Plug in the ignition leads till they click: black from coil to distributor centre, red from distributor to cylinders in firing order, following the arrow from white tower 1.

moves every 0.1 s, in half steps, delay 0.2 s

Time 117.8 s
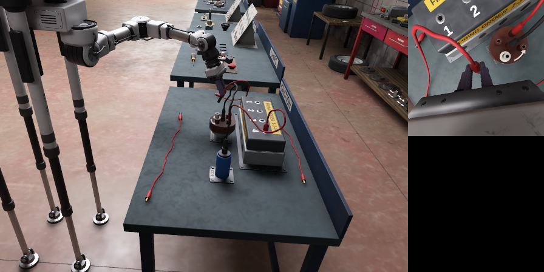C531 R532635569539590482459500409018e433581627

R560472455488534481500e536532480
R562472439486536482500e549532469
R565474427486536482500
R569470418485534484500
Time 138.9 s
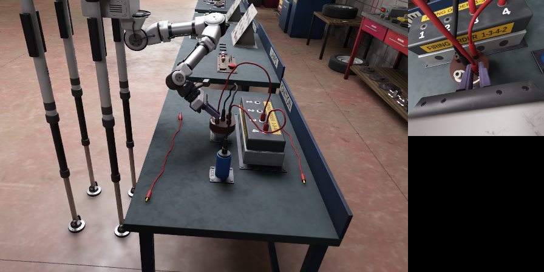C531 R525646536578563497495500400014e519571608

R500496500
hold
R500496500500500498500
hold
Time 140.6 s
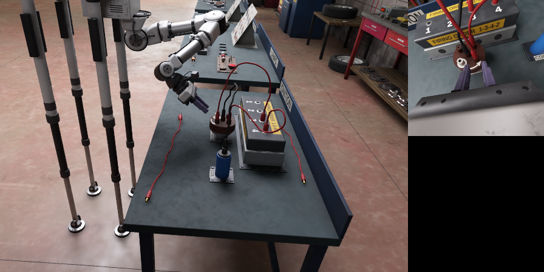C531 R510639536575566494493500400030e518568606

R469522507507522532500e503512556
R478516507507522532500e501510564
R479512509509524533500e498510561
R481512510509524531500e497508557
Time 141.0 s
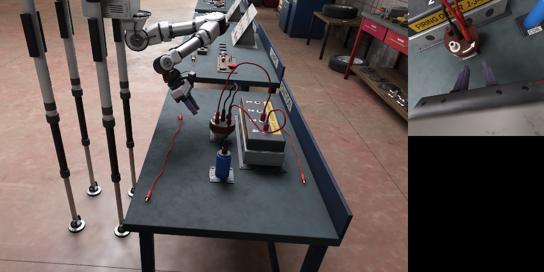C531 R501644538554583487477500403030e519570616

R484510508509524531500
R486510509511524529500
R487508511513524530500
R487510511514524528500
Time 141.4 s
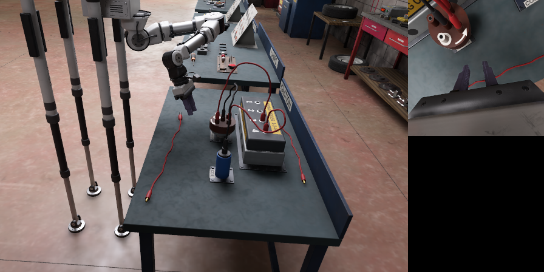C531 R497646540535593486463500407030e518572625

R487508513514526528500
R486510515516526527500
R486510515519526525500
R486510517519526523500
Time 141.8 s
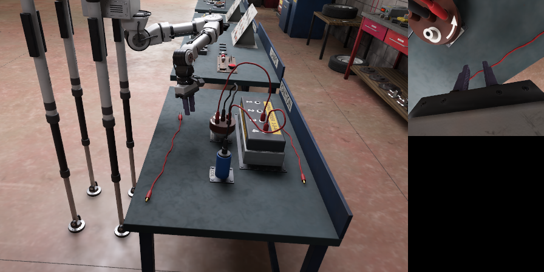C531 R495647542513599491446499416030e518575630

R487510520521526524500
R487510520522526522500e506508485
R487512521522526522500e504506474
R486512523522526520500
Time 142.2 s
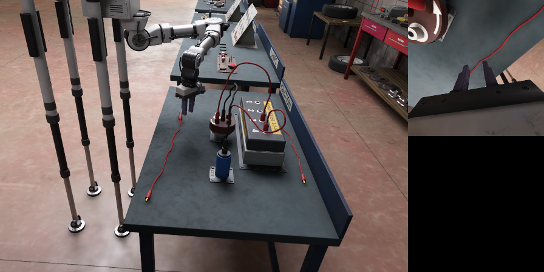C531 R492649546495600504432500427030e518579630

R486512523522528518500
R488512524523528516500
R488514524523528514500
R490514526523528514500
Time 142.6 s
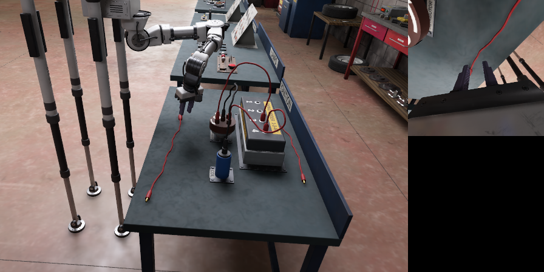C531 R489652551484596522419500442030e519580625

R487516528526528512500
R489516528526528510500
R489516528524530510500e501488453
R491516529525530508500e497468444
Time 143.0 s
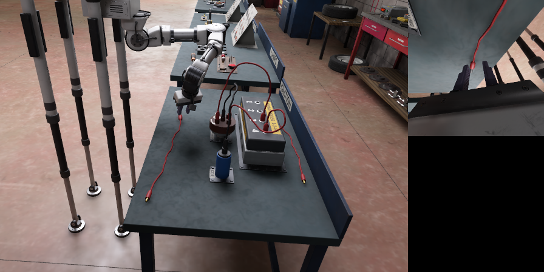C531 R486655556482589542409500459030e521583617

R491516529525530506500e496462441
R491516529523528506500e491470436
R494514525522526503500e493486445
R493512519518520502500e495498460
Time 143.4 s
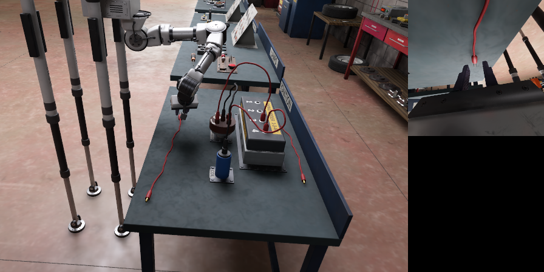C531 R484658562488579560402500480030e520579606

R495508513512514501500e498508475
R498504508506508499500e499506487
hold
hold
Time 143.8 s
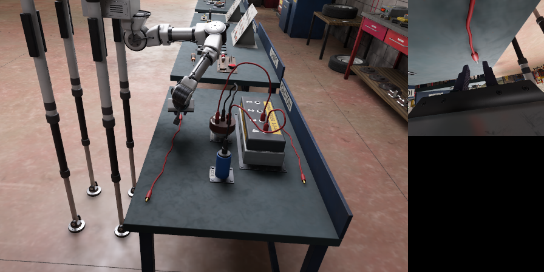C531 R483661566495571570400500493030e519577598

hold
R501512515
R501522529
R501530537
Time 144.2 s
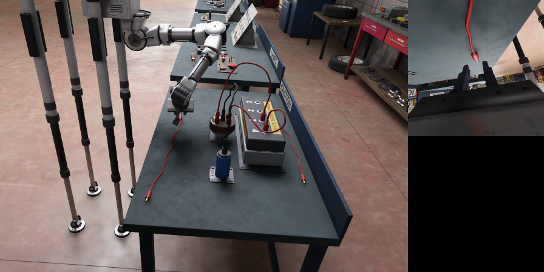C531 R483661566496571570400500494030e519578597

R499532537
R498534533
R500532527e502510511
R499530522
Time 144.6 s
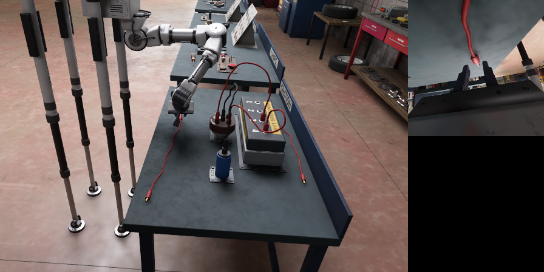C531 R483667574496571570400500494030e520580602

R499526520
R499516512
hold
hold
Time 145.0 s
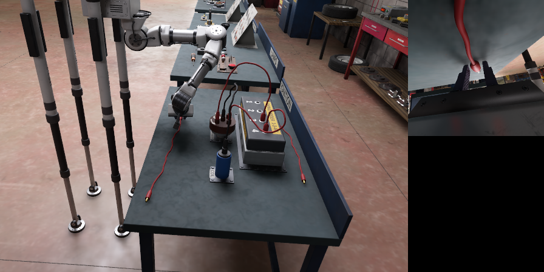C531 R483673578496571570400500494030e521583604

R500500500502500500470
hold
R500500500500500500500
hold
hold
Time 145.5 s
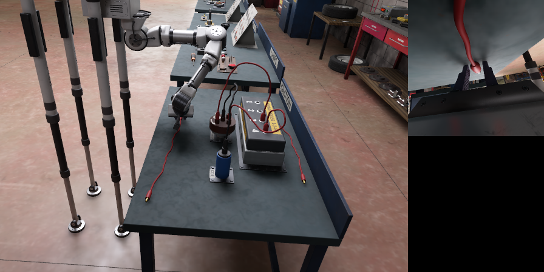C531 R483673578495570571400500494030e521584604

hold
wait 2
R501478502
R504456509498500500500
R514446534490496500500
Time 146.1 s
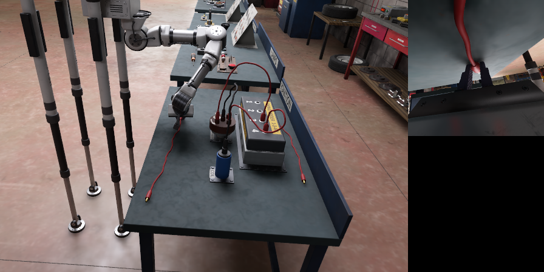C531 R483673578496571571400500494018e521583604

R528452562484494500500e487434612
R539464584478492499500e473430648
R543472593474492498500e452434663
R547476596472490497500e431440668
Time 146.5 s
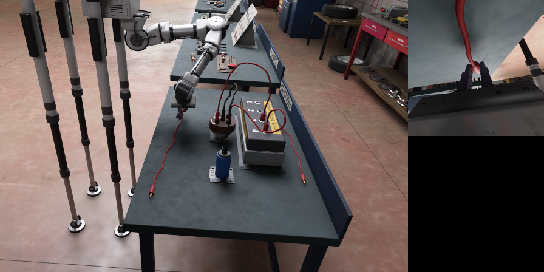C531 R487663587494577564400500491018e518570626

R549476594472490495500e411442666
R549476586468488494500e392472667
R550474576466486494500e378520672
R550474557465486492500e380548648
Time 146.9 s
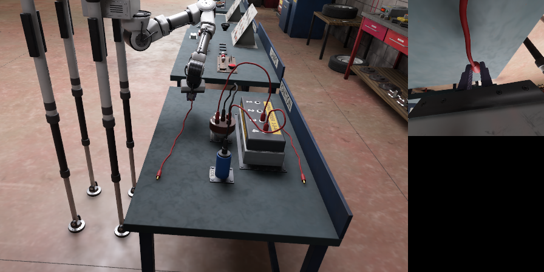C531 R495658604492587549401500485018e506561652

R548474538465484490500
R544474513465484490500
R541474493465484490500
R539476476465484490500
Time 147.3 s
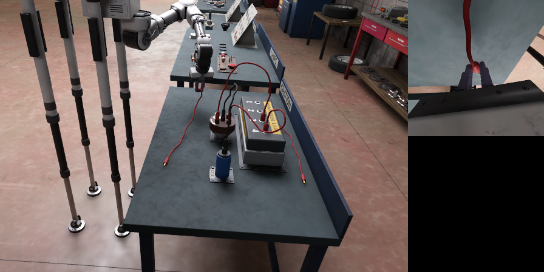C531 R505653616494597525403500475018e482566682

R539474468466484488500
R540470460466484486500
R543466457466482486500
R547462452466482486500e487530513
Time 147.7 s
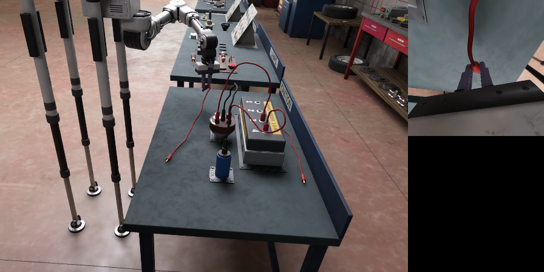C531 R514648613500600501407500464018e471571690

R550458446467484484500e494526509
R554454437467484482500e508526500
R558450432468484480500e518524494
R563450425468484480500e530522487
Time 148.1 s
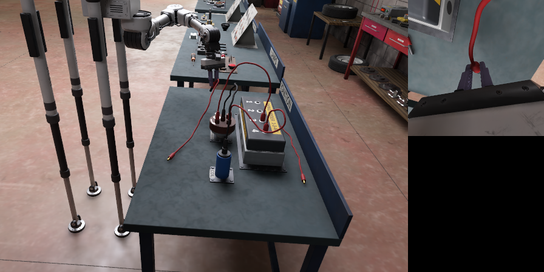C531 R523640603512597478412500453018e469577692

R566452421468484480500
R571454418470484478500
R574456417471484476500
R574464417474486479500
